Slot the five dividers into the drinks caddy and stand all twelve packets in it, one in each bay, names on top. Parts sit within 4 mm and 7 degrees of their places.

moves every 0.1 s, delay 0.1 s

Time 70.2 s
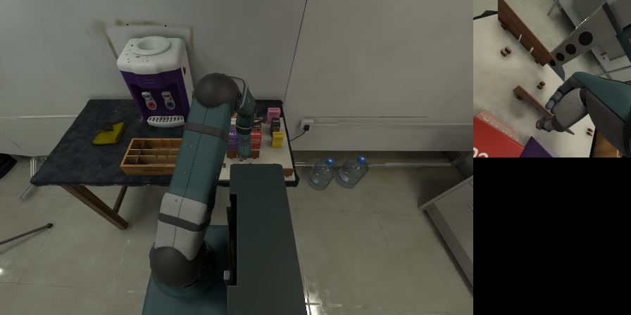C552 R507682394490595531497531405017t515511625i520542614m505542613e490566339 E410552

hold
Rt499509500
Rt498508500
Rt498508500
Rt499507500
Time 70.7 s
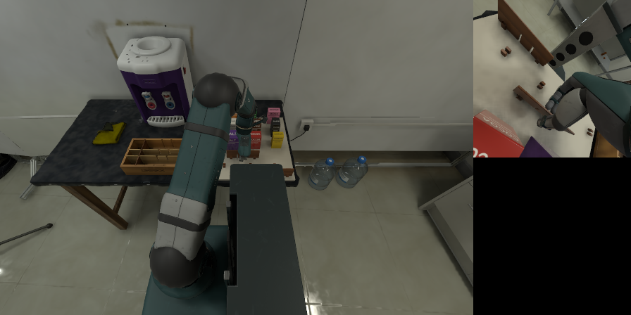C552 R507682394490595531497531405011t514516625i520542614m505542613e490566339 E410552

Rt500506500
Rt501506500
Rt501506500
Rt501507500
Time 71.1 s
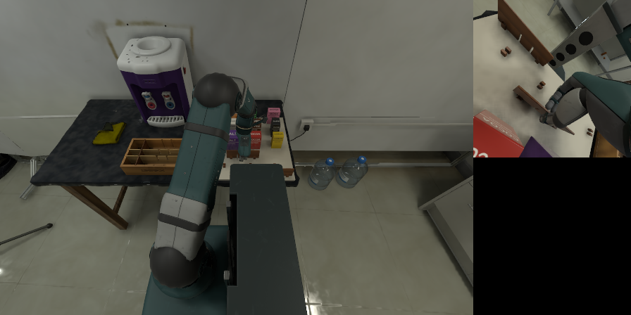C552 R507682394490595531497531405003t513524625i520542614m505542613e490566339 E410552

Rt501507499
Rt501507499
Rt501507499m500499500
hold
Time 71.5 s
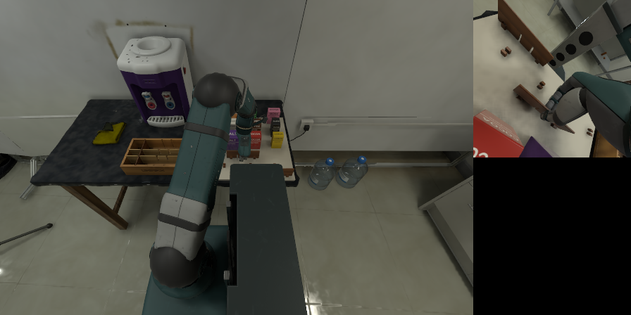C552 R507682394490594531497531405000t514528625i519542614m505543613e490566339 E410552

Rt501505500i500499500
Rt501505500
Rt501506500
hold
R500499500
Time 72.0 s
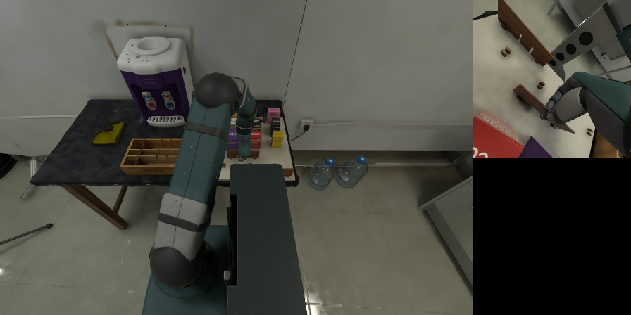C552 R507682394490594531497531405000t514528626i519542614m505543614e490566339 E410552

R500494500
R500488500
R500480500
R500472500
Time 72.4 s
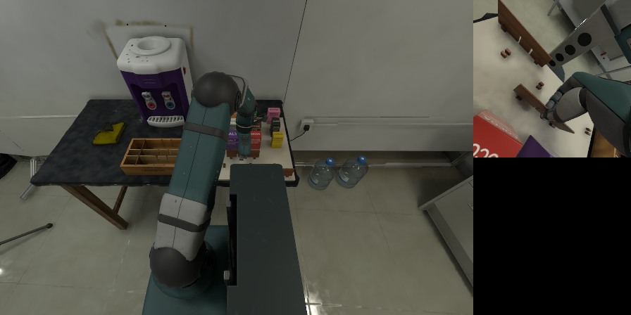C552 R507679394490594531497531405000t514529626i519542615m505543614e490565338 E410552

R500463500
R500458499
R500460500
R500467500
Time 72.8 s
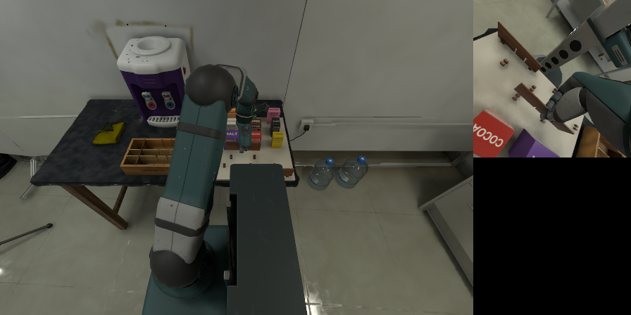C552 R507662394491594532497531405000t514529626i519543615m505543614e488556331 E410552

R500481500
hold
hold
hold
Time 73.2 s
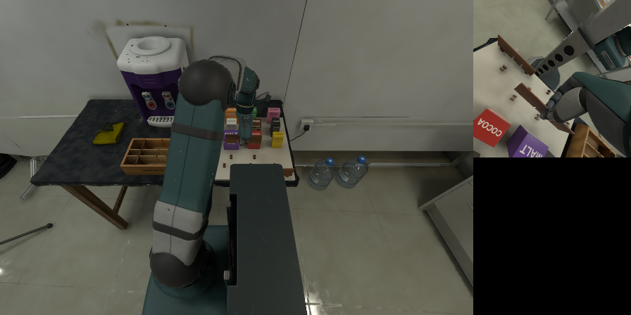C552 R507655394490594531497531405000t514529626i519543615m505543614e487555329 E410552

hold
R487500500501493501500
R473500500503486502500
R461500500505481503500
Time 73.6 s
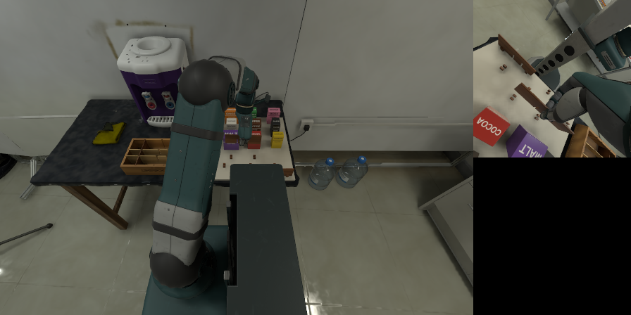C552 R505656394488594531500532405000t514529626i519543615m505543614e486554329 E410552

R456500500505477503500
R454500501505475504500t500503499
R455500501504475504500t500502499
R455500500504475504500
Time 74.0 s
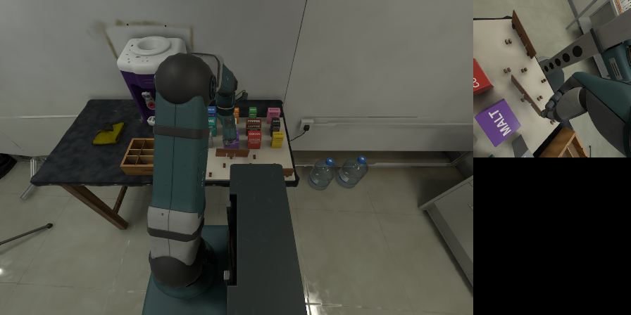C552 R486656394474591532528539412000t515532626i519542614m505542614e478550326 E410552

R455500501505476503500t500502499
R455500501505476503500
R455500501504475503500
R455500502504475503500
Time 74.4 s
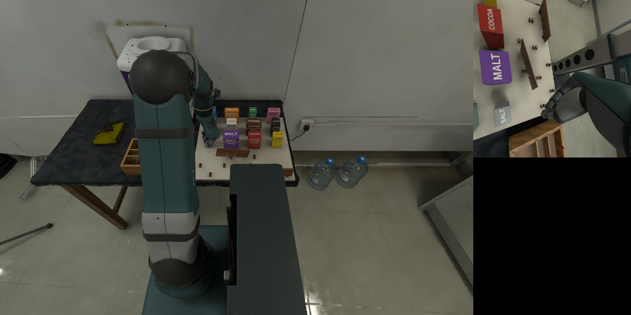C552 R463656394457587524558547433000t515532625i519542614m505542614e468548323 E410552

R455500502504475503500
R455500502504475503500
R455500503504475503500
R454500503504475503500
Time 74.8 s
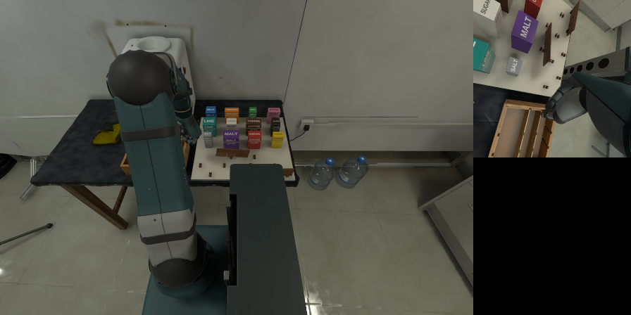C552 R443655394447584511575553461000t515532625i519542614m505542614e461548323 E410552

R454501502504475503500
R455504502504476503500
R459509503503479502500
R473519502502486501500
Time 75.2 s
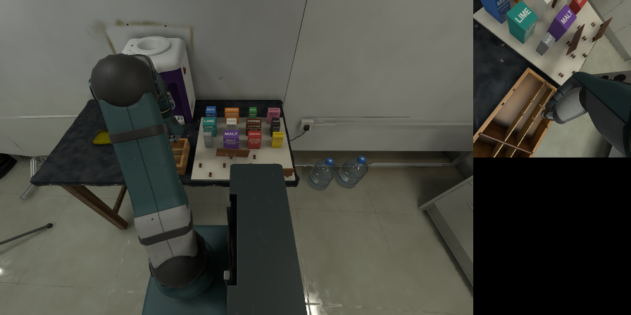C552 R422657394442581495582557493000t515532625i519542614m505542613e453551325 E410552

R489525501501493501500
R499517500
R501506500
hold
